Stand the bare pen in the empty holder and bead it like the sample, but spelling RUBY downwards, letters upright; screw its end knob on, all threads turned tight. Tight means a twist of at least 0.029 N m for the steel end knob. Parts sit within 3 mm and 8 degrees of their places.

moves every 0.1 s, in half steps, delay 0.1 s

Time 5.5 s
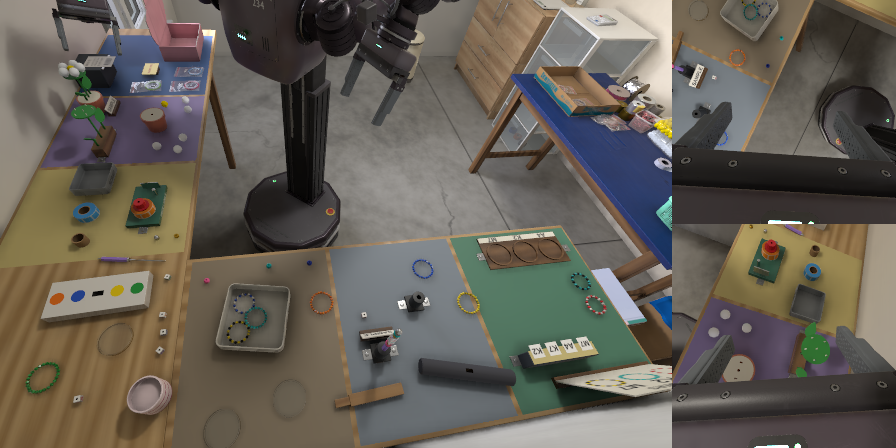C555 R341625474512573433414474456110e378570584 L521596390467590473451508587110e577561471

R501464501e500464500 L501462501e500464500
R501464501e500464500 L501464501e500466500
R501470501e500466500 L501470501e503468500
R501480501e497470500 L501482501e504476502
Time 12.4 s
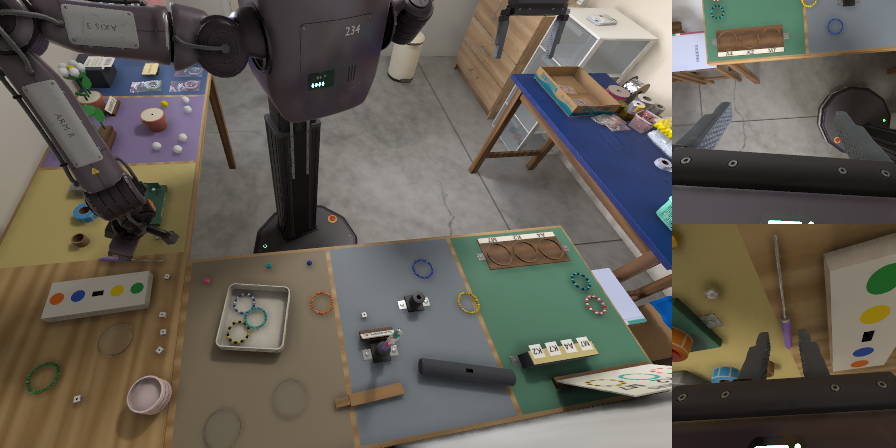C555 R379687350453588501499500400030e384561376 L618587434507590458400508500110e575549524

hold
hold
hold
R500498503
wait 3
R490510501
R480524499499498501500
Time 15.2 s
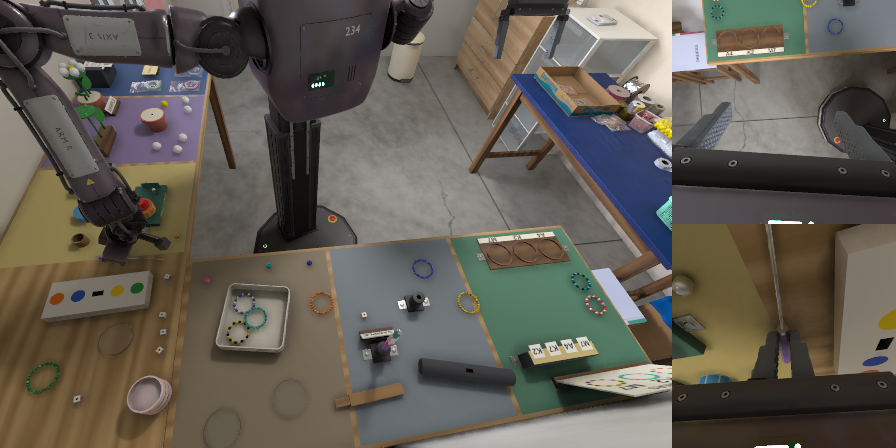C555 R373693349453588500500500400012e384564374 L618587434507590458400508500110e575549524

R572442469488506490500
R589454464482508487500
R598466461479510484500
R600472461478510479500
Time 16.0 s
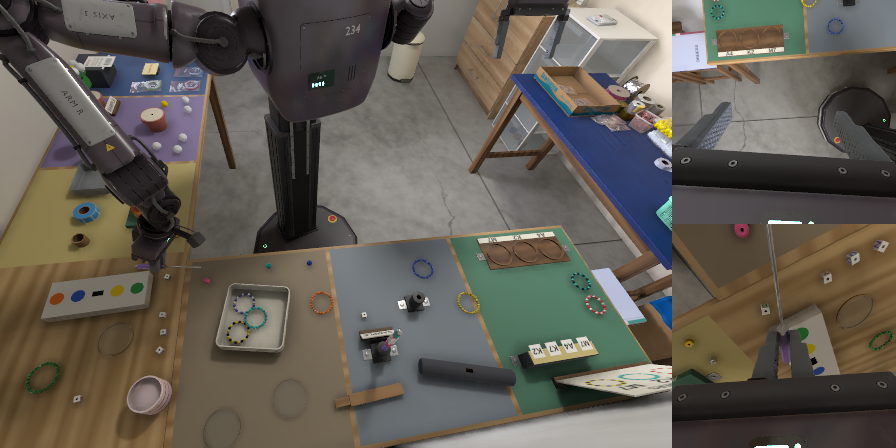C555 R411676334472594480485475404012e383560379 L619587434507590458400508500110e575549524

R607486474482510478500
R607488474482510478500
R608488476481510477500
R608490478482510475500
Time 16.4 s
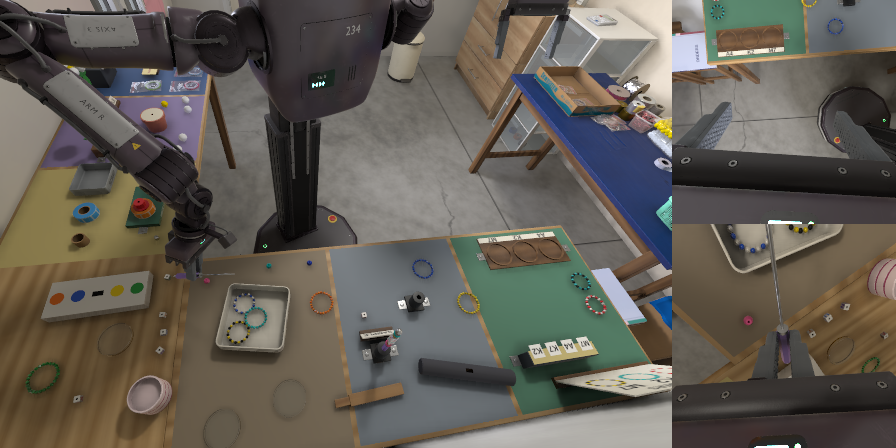C555 R435673328486594468472466410012e384569373 L619587434507590458400508500110e575549524

R610490483485510475500
R609490486485510475500
R609490486484510474500
R608492487485510473500
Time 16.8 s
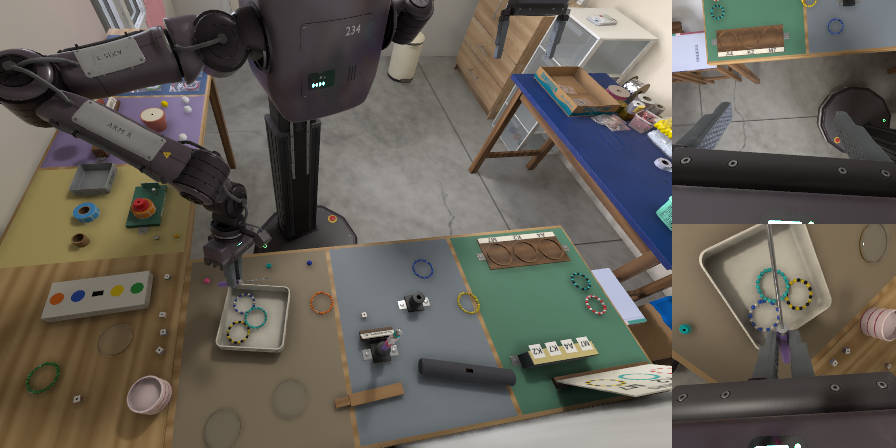C555 R459671323501591458459462417012e389583364 L619587434507590458400508500110e575549524

R609492488487508474500e543558458
R611490490487508474500e548556458
R611490493487508471500e546556471
R609494497490508471500
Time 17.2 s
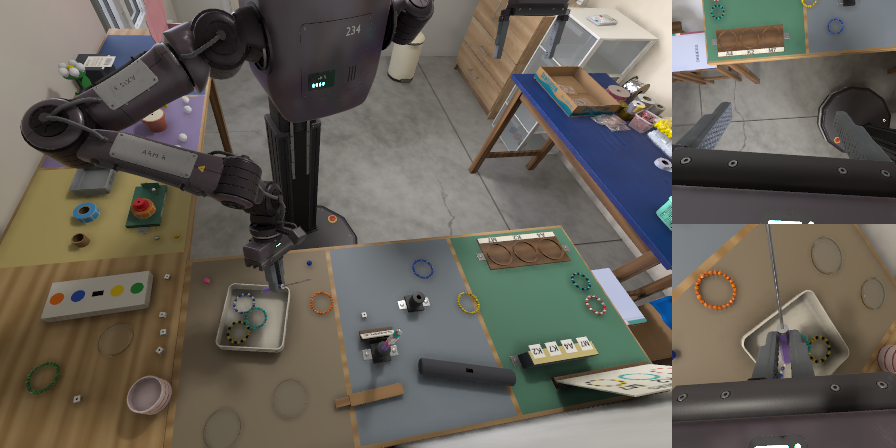C555 R484669320515584448445463425012e398596355 L619587434507590458400508500110e574549524

R608494498490508471500
R609492500490506471500
R609492500490504471500
R609492500491504470500
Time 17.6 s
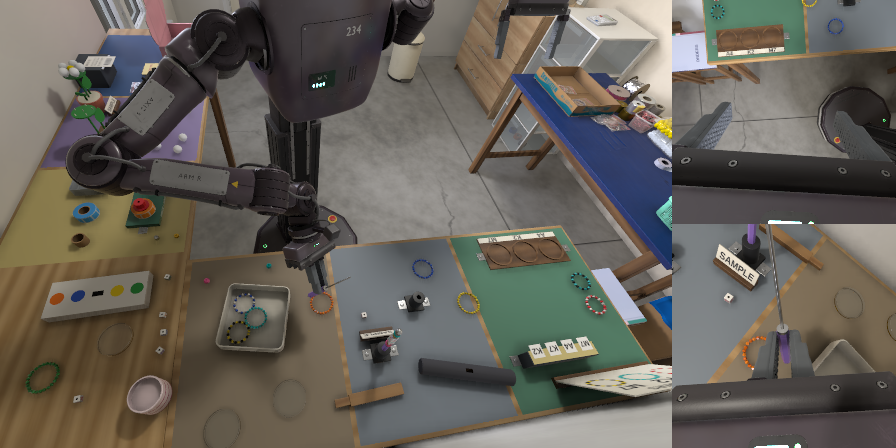C555 R509668320529575440434471431012e409609350 L619587434507590458400508500110e574549524

R607492504493504469500
R606492505491504470500
R606492505491504470500
R607494507493504469500
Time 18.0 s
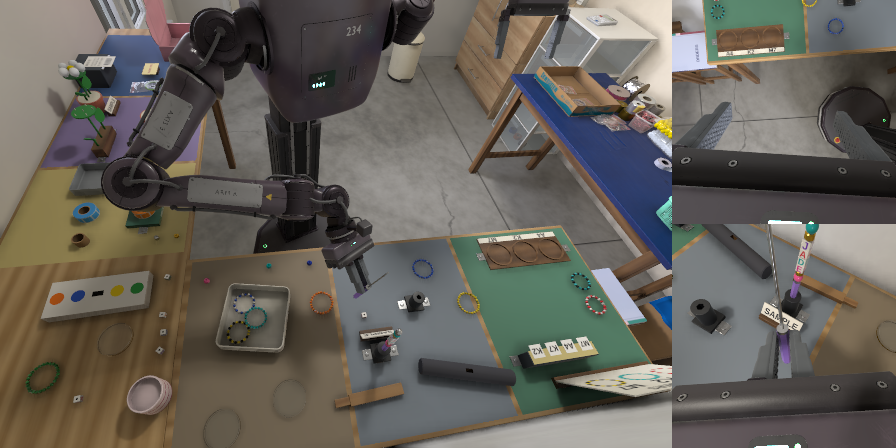C555 R534667320542563435426483435012e423613344 L619587434507590458400508500110e574549524

R607496510495502472500
R601498512495500477500
R589500513495500483500
R572502513498500489500
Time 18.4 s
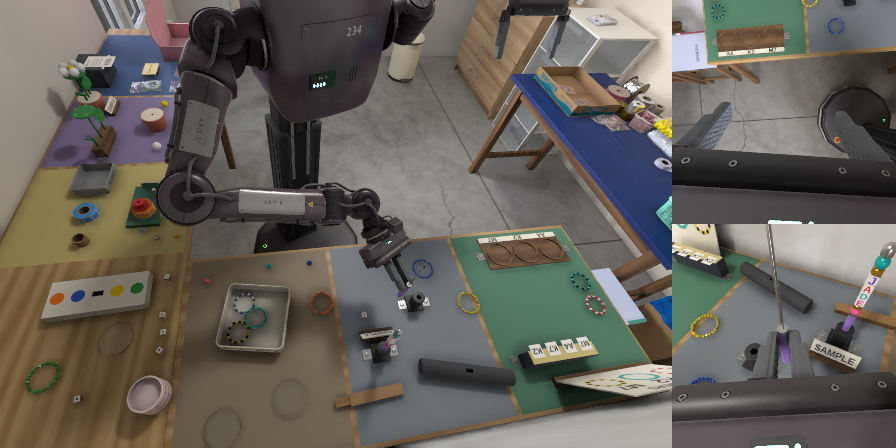C555 R558666322553551432422497437012e445614339 L619587434507590458400508500110e574550524

R544508509
R520514506
R506510503
hold
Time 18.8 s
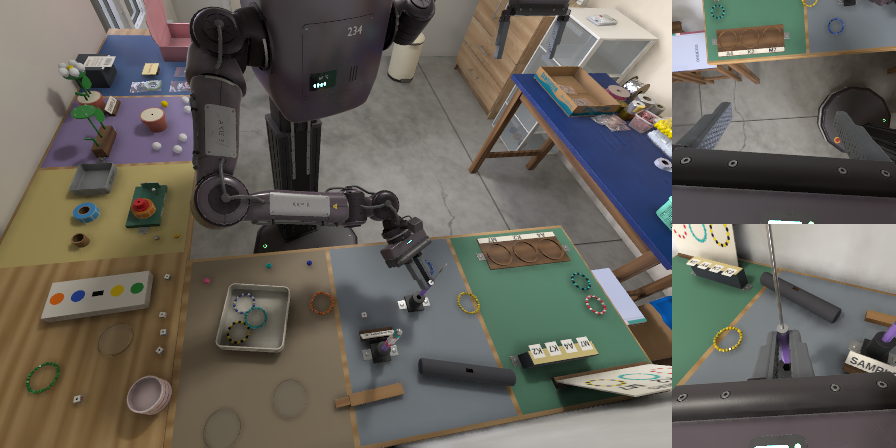C555 R570668324555547431422500438012e457616340 L619587434507590458400508500110e574550524

hold
hold
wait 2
R494498500
hold
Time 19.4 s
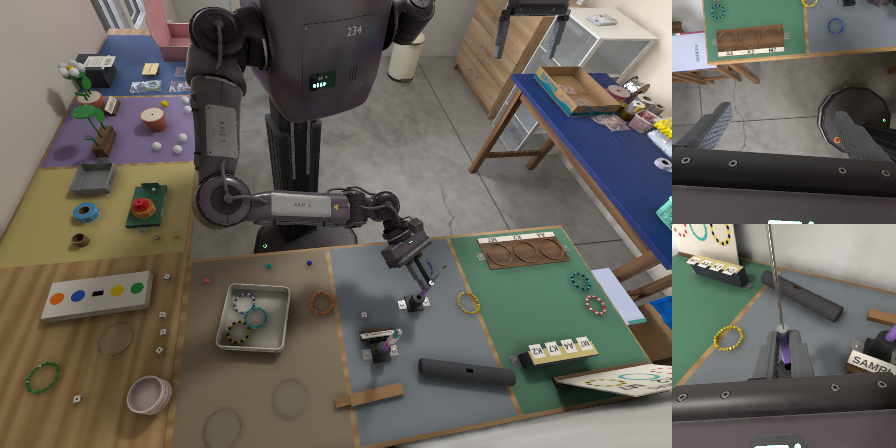C555 R570669324555548431422500437012e457616340 L619587434507590458400508500110e574550524

R494498500
hold
hold
R497504503
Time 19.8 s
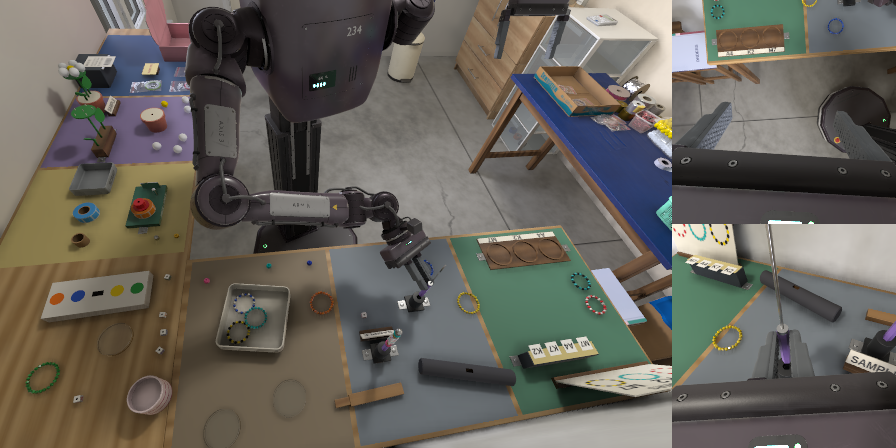C555 R569669324555548431422500437012e456616340 L619587434507590458400508500110e574550524

R498510504
R500512503
R499512501
R496512501
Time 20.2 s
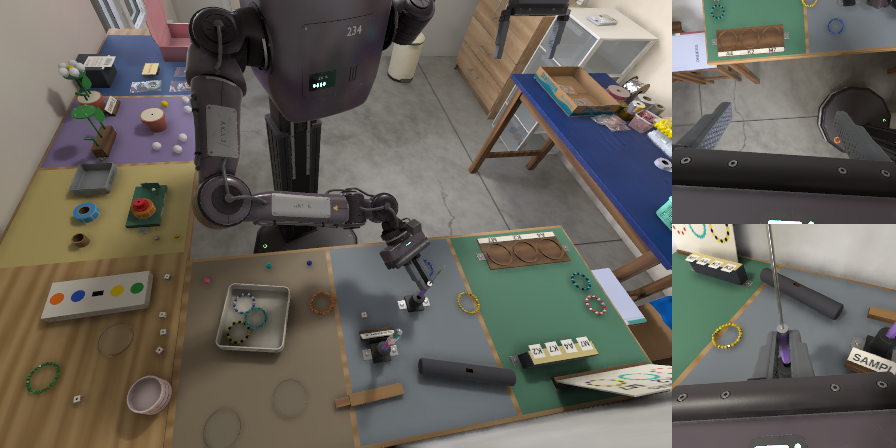C555 R570671325555547431422500437012e457616340 L619587434507590458400508500110e574550524

R496510501
R499508501
R499508501
R497508500
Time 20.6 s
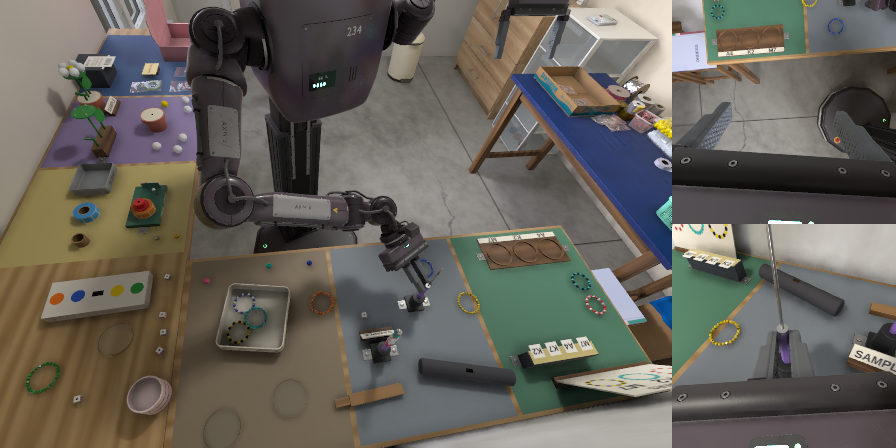C555 R569673324555547431422500437012e458617340 L619587434507590458400508500110e574550524

R497506500
hold
hold
hold
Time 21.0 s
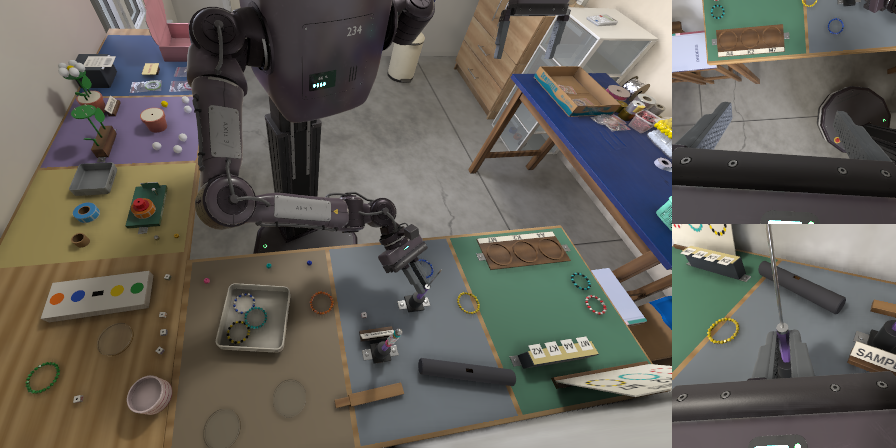C555 R570675324555547431422500437011e458617341 L619587434507590458400508500110e574550524

R497510503
R497524503
R497528500
R497524500499500499515
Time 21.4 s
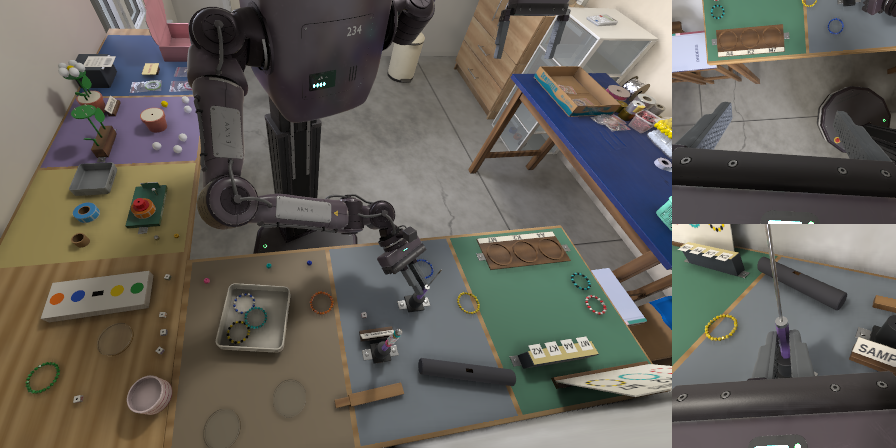C555 R570678325555547431422500437012e459618341 L619587434507590458400508500110e574550524

R497512500
R497506500
hold
hold
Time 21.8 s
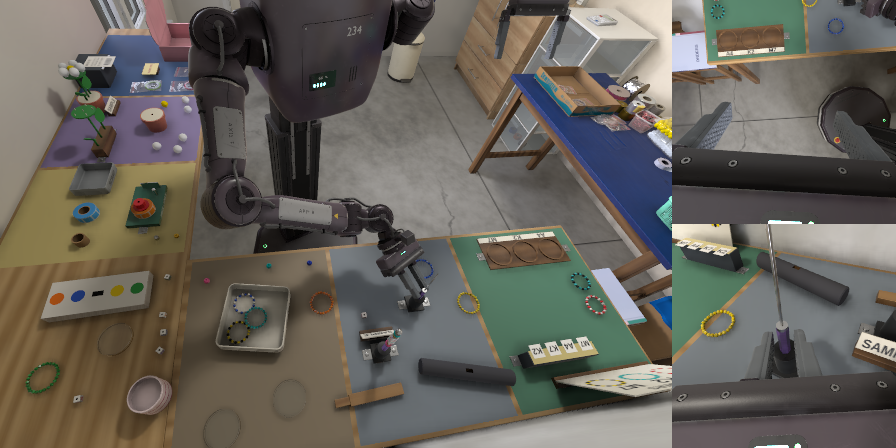C555 R570681324555547431422500437026e461618342 L619587434507590458400508500110e574550524

hold
hold
R499498501
hold
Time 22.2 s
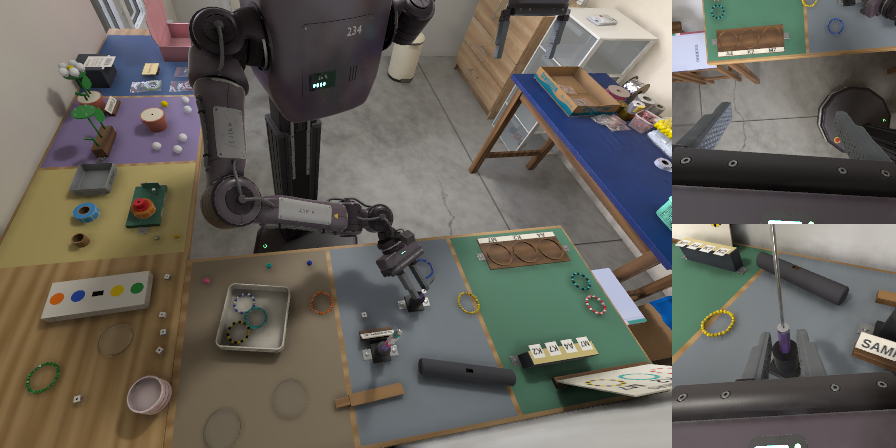C555 R569681324555547431422500437027e461618342 L619587434507590458400508500110e574550524

hold
hold
R484488518
R468476533503500500500
R441470536504502502500
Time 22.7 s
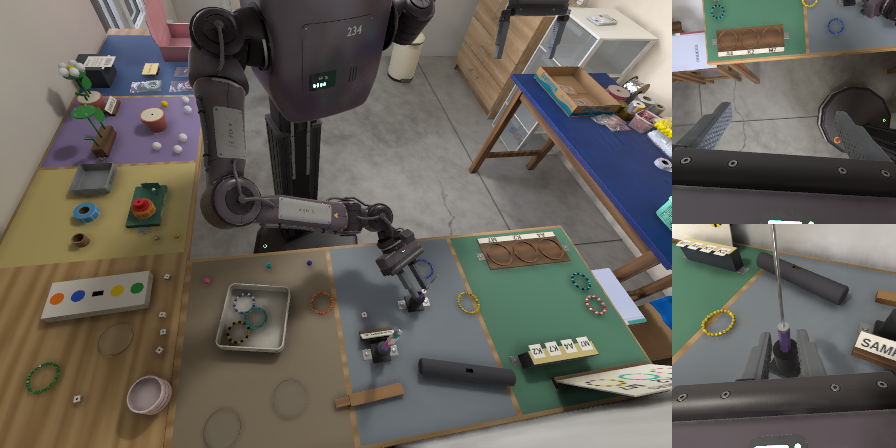C555 R568680326555547431422500438027e460618341 L619587434507590458400508500110e574550524

R415470532507506502500
R399478520513510502500
R388486506517512503500
R386492494518514505500
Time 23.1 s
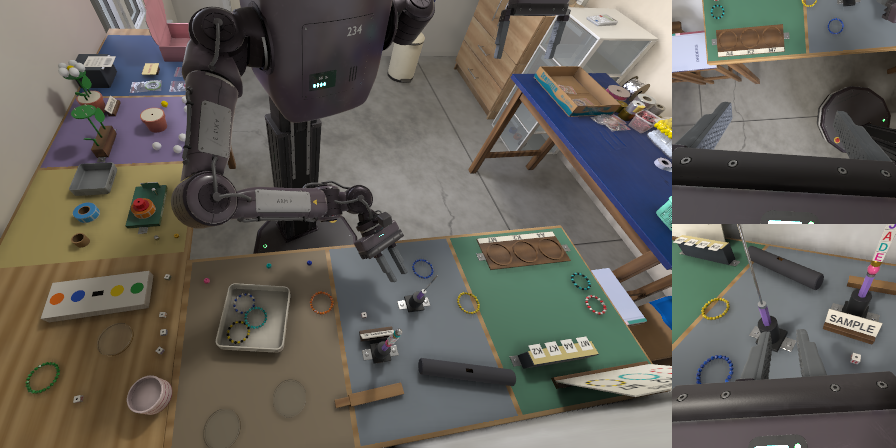C555 R552674333552552432420503441027e448612338 L619587434507590458400508500110e574550524

R384496490520516506500
R384500487518516505500
R384504487518516505500
R386506489517516506500
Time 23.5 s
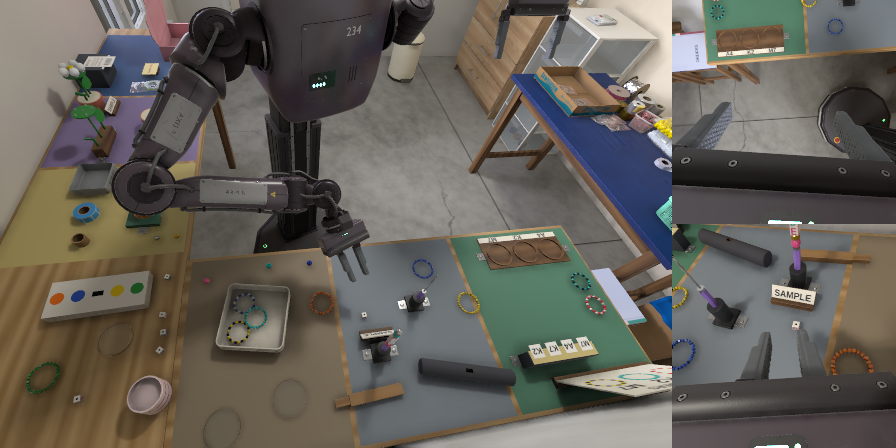C555 R526673330542564435413507451027e422610343 L619587434507590458400508500110e574550524

R384508490517516506503
R383508492517516506500
R383510494517516506500
R385512497517518506500
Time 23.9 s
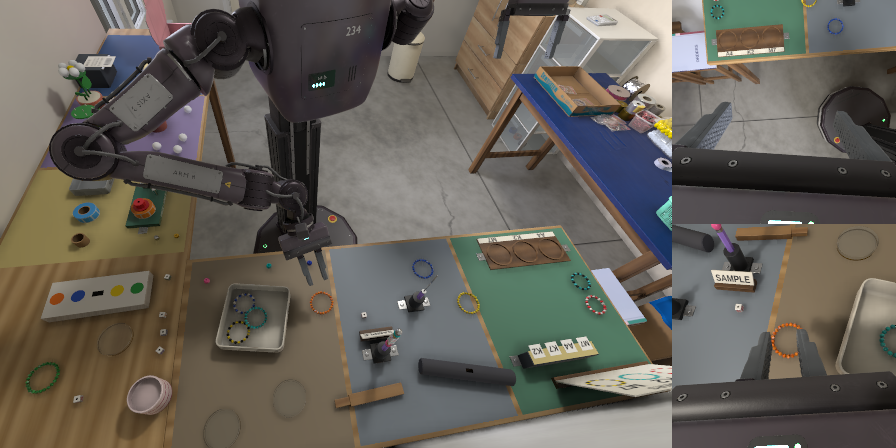C555 R501675328531574440407509463027e400601355 L619587434507590458400508500110e574549524

R385512503517518506500
R384512507515518508500
R385514511515518508500
R388516517515518508500
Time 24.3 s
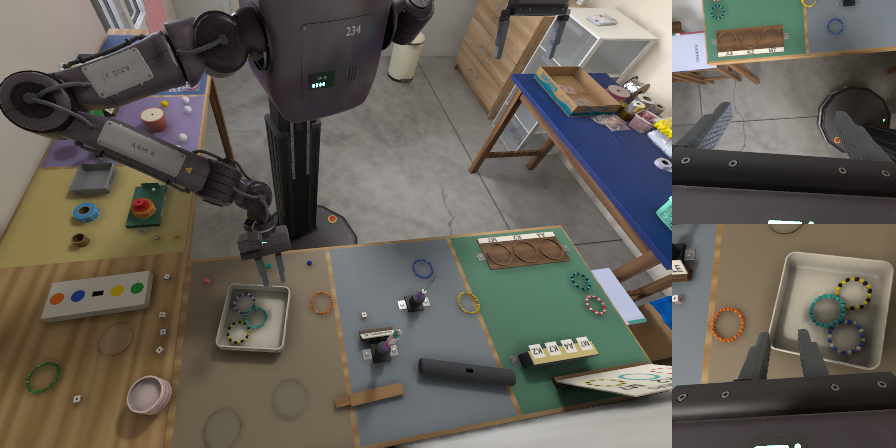C555 R475677328520582446403508477030e388585364 L619587434507590458400508500110e574549524

R387518523515518508500
R390520529514518509500
R394522536512518508500
R407524538510516507500
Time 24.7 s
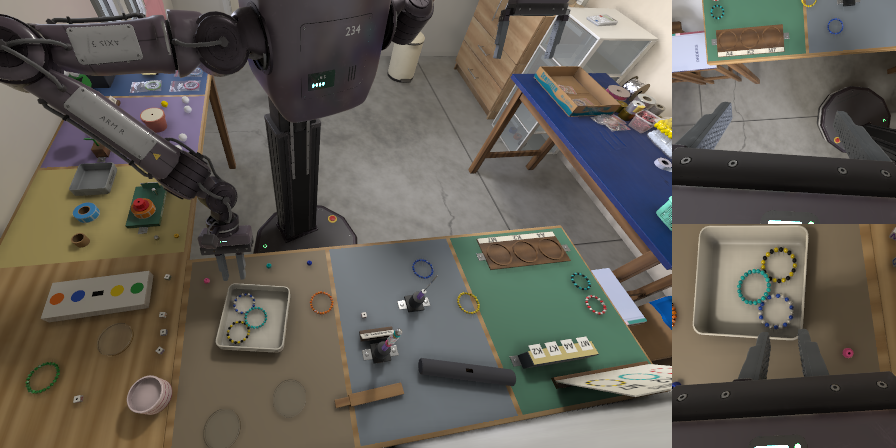C555 R450681332507588454400504491030e384570373 L619587434507590458400508500110e575549524

R419526537508512506500
R442526526e498486513
R466522513501502501500
R484512504
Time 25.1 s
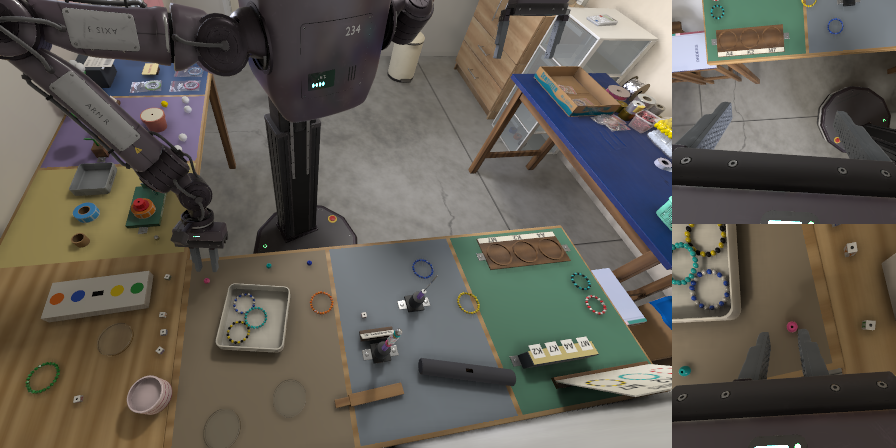C555 R433687339500591459400500501030e383563377 L619587434507590458400508500110e575549524

R494504503
hold
hold
hold
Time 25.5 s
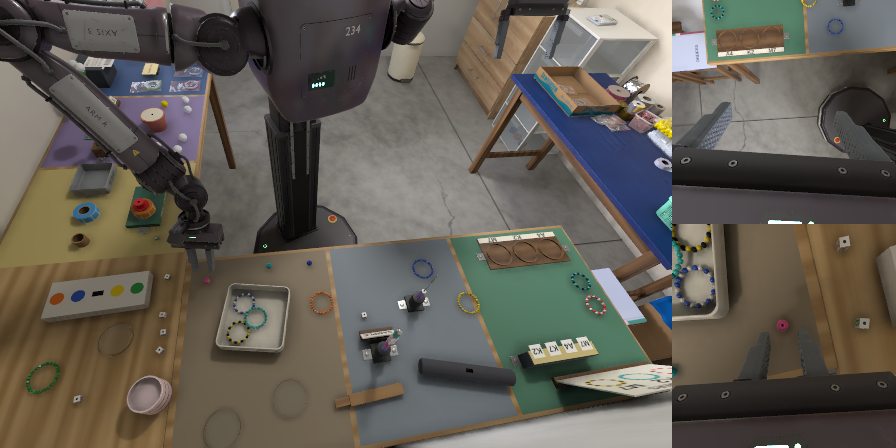C555 R431689340500591459400500501030e383563377 L619587434507590458400508500110e575549524

hold
R501500501
hold
R501498501
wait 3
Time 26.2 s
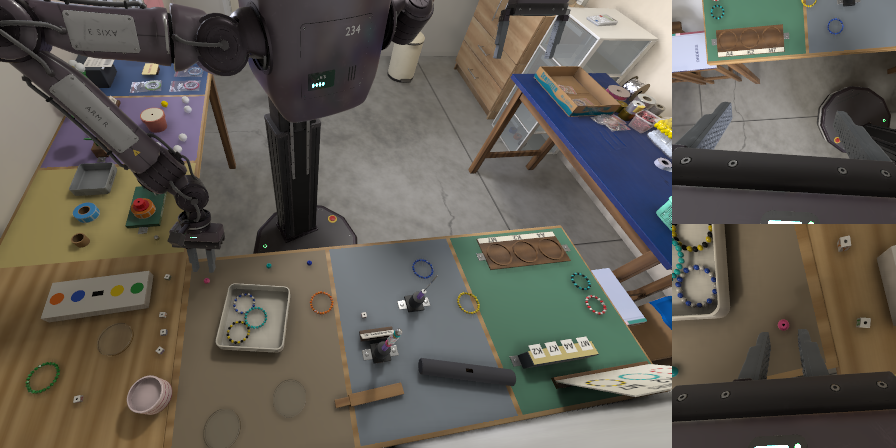C555 R431689340500591459400500501030e383563377 L619587434507590458400508500110e575549524

R500510494
R502520487
R501526483
R498528483
R499526487
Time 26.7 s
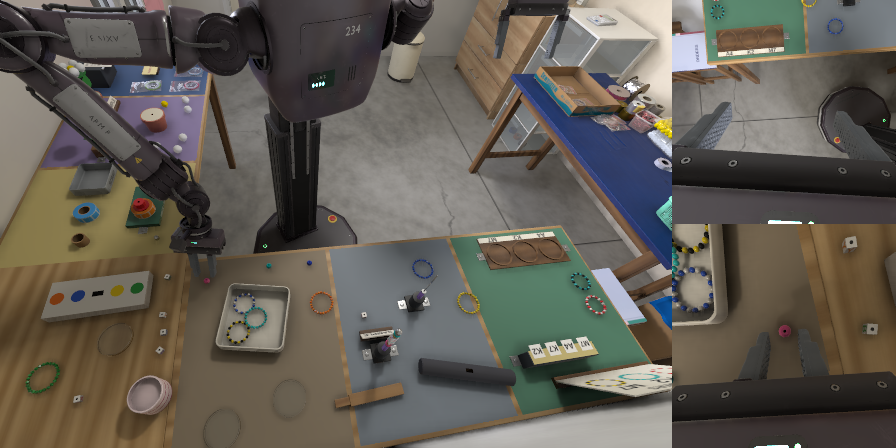C555 R431692338500591459400500501030e383567375 L619587434507590458400508500110e575549524

R500522492
R499512496
hold
hold
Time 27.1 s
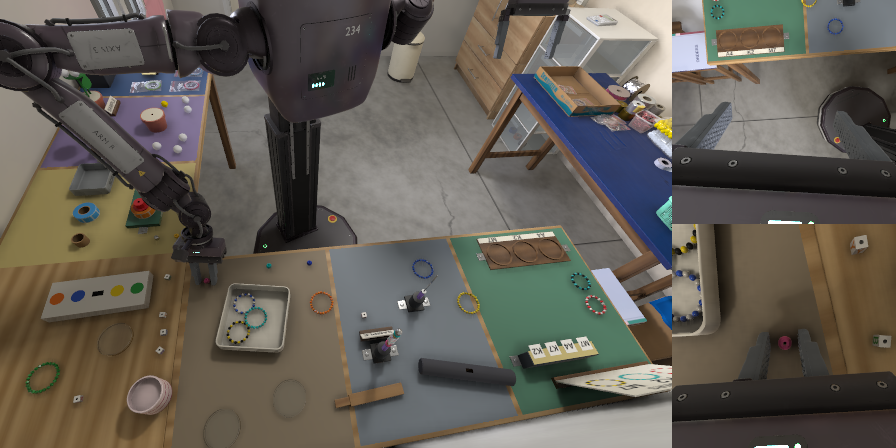C555 R431697335500591459400500501030e384572372 L619587434507590458400508500110e575549524

R500498503500500500471
hold
hold
hold
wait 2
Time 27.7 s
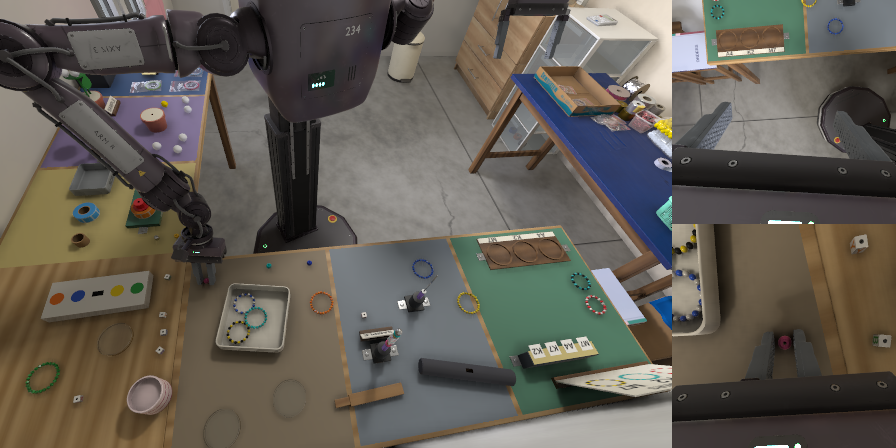C555 R431697335500591459400500501014e384572372 L619587434507590458400508500110e575549524

hold
hold
R500478500
R506456500
R530446497500496500500
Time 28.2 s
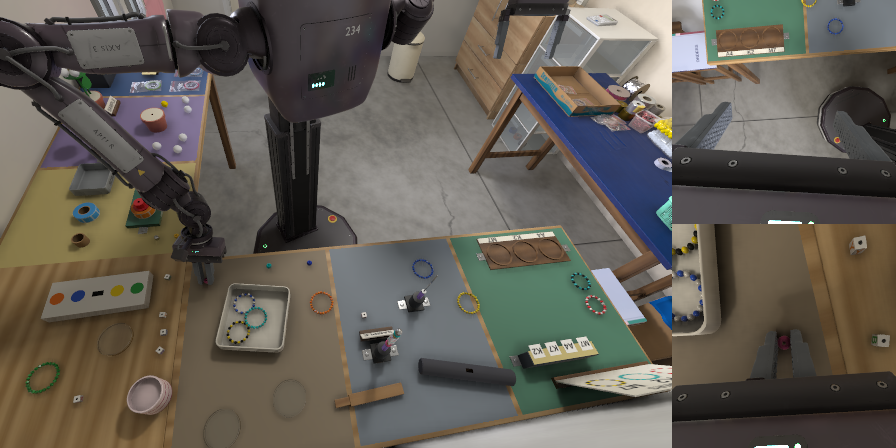C555 R431695335500591459400500501014e384570373 L619587434507590458400508500110e575549524

R555444492500490500500
R575450490501484501500
R591458489504480502500
R599466489503478500500
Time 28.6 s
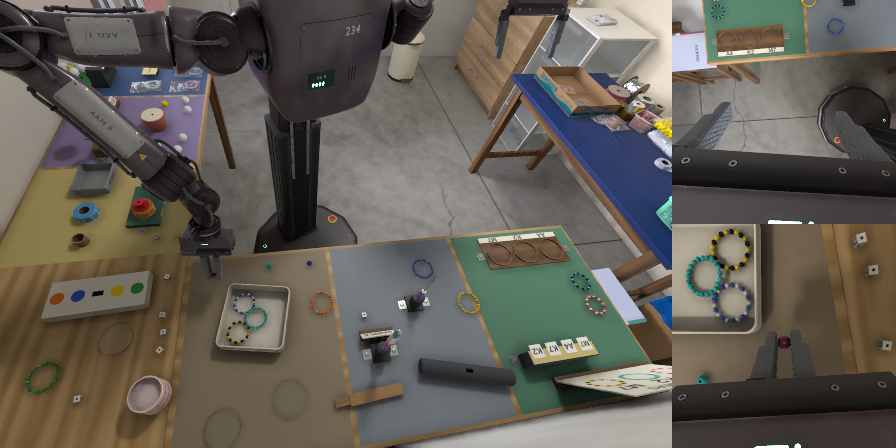C555 R442684333502591460400500494014e383569374 L619587434507590458400508500110e575549524

R601470488503476500500
R601472491503476500500
R599474492501478501500
R599476492501478501500
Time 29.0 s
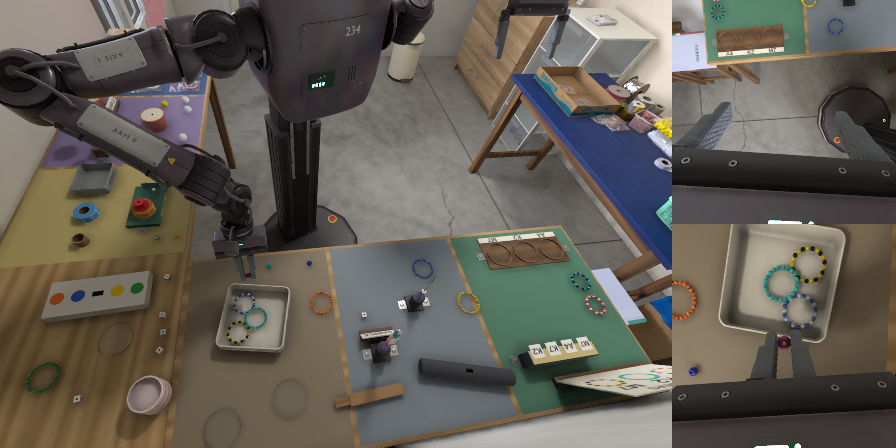C555 R462677331508592462402500478014e388583364 L619587434507590458400508500110e575549524

R601474494501476501500e573566435
R602474495500476500500e579552438
R602476495500478500500e587536438
R602476498501478499500e590512441
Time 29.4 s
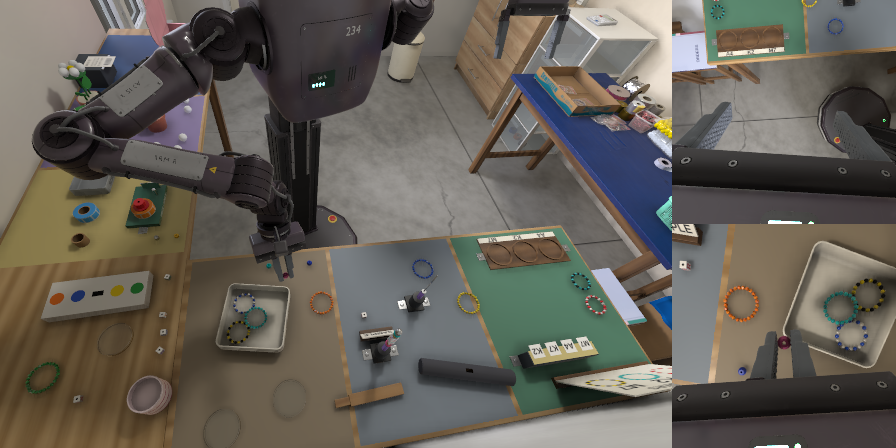C555 R488671329515593466409500459014e404598350 L619587434507590458400508500110e574549524

R602472498501476499500e587490444
R599472498500476500500e590470447
R599472501499476499500e588458454
R600472499497478497500e585452462
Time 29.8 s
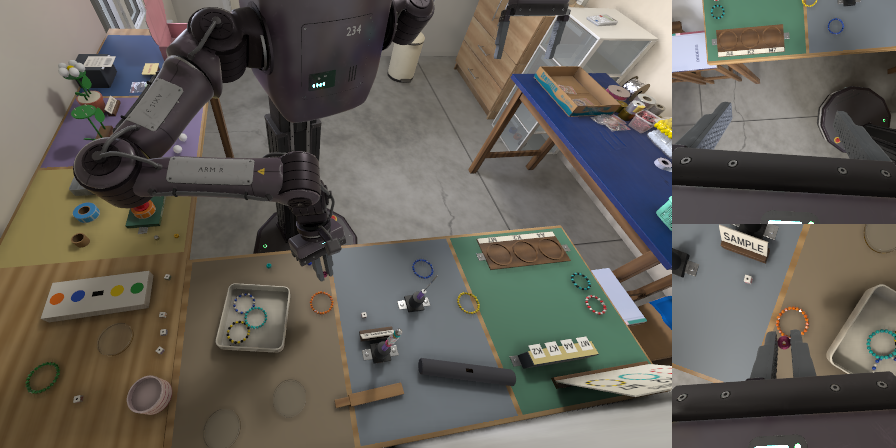C555 R511666328521593470418500443014e424597337 L619587434507590458400508500110e574550524

R599470501499478499500e586444469
R599468501499476499500e583448478
R599468501497476497500
R598468502499478496500
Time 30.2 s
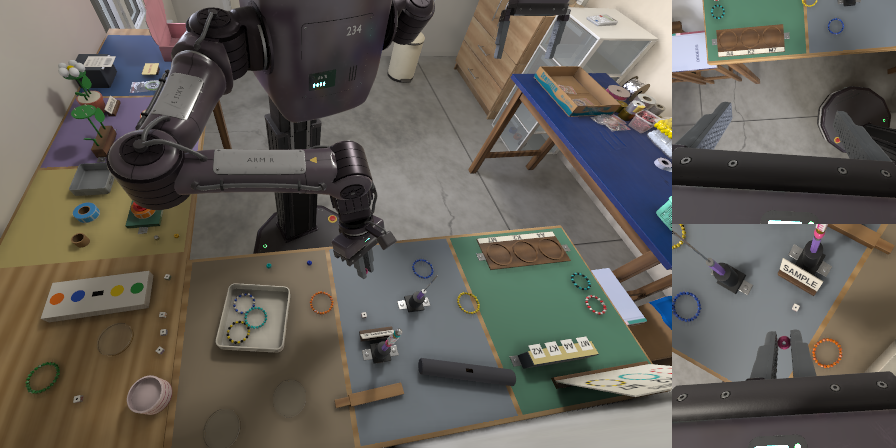C555 R531660328526592472427500431014e444585330 L619587434507590458400508500110e574550524

R595468502499478496500
R586470502497482497500
R572472504497488497500
R552478503
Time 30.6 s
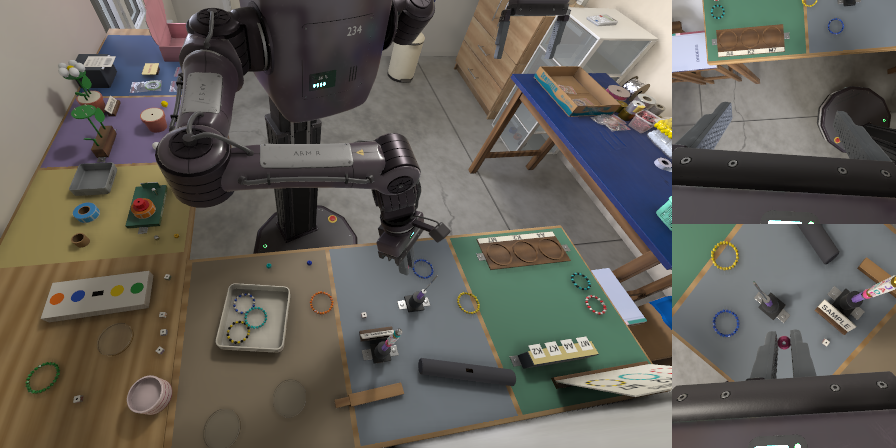C555 R555653328533591476441500419014e461583331 L619587434507590458400508500110e574550524

R534486501
R516492499
hold
hold
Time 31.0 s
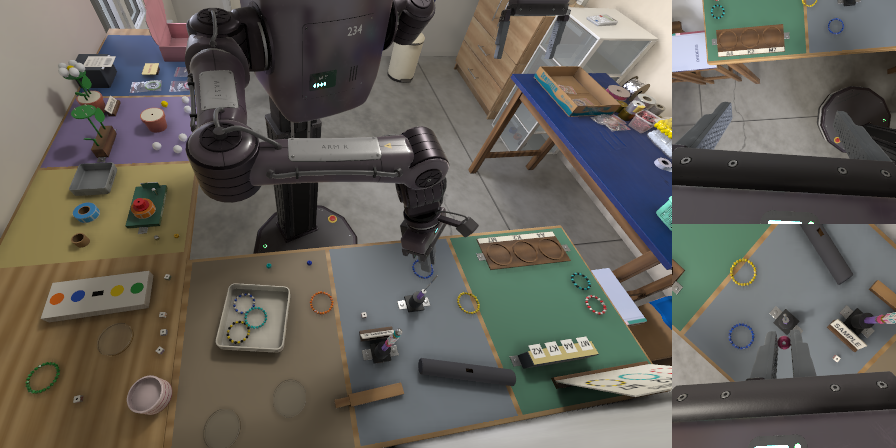C555 R564650328534591477443500418014e468581332 L619587434507590458400508500110e574550524

hold
hold
hold
hold
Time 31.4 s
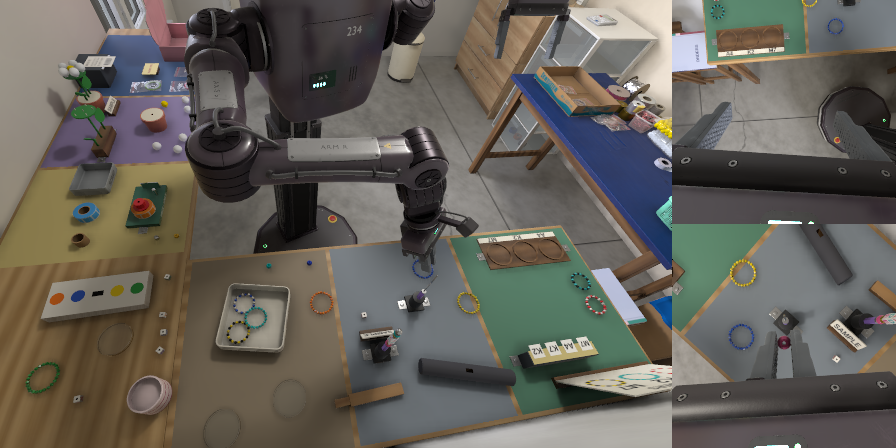C555 R564650328534591477443500418014e468581332 L619587434507590458400508500110e574550524

hold
R494498500
hold
R496498501
hold
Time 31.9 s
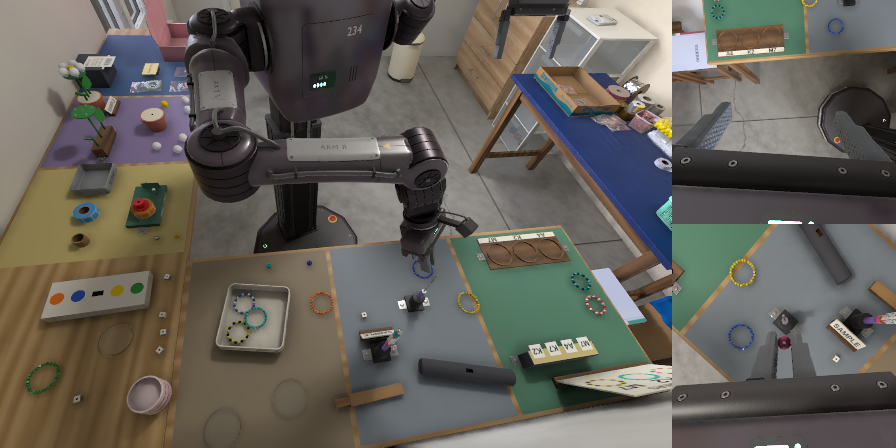C555 R564650328534591477443500418014e468581332 L619587434507590458400508500110e574550524

hold
R507500493
R517500486
R520502484
R519502482
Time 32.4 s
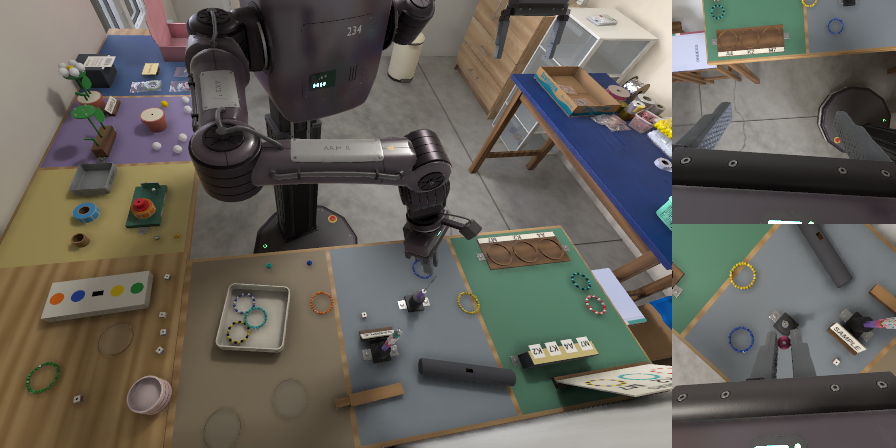C555 R566650326534591477443500418014e470581332 L619587434507590458400508500110e574550524

R513500488
R507498493
R501500499
R497504500
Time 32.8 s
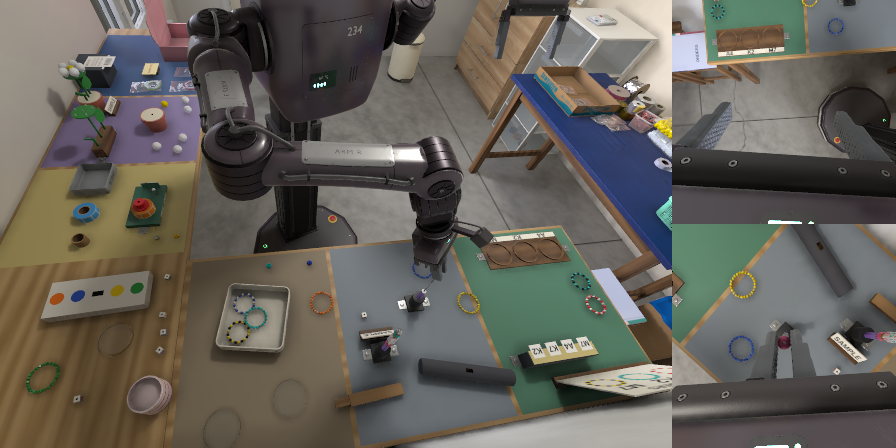C555 R570650323534591477443500418014e473581333 L619587434507590458400508500110e574550524

R497506500
R497504500
R496504501
R496504501
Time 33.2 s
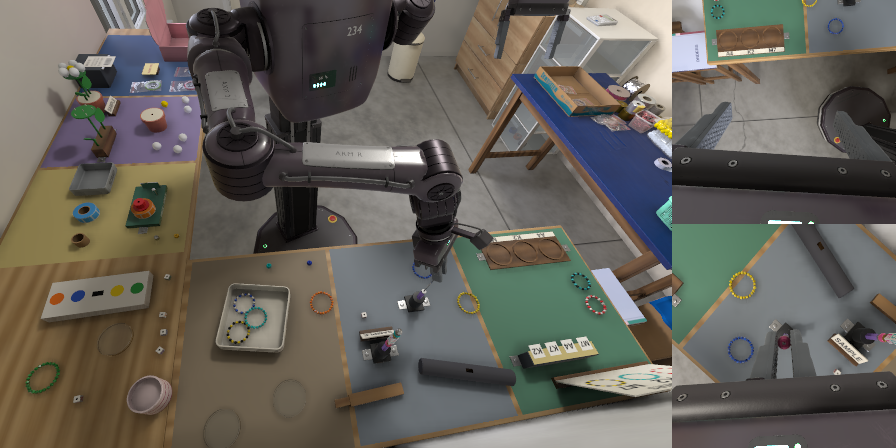C555 R570652323534591477443500418014e473582333 L619587434507590458400508500110e574550524

hold
hold
hold
R499516501
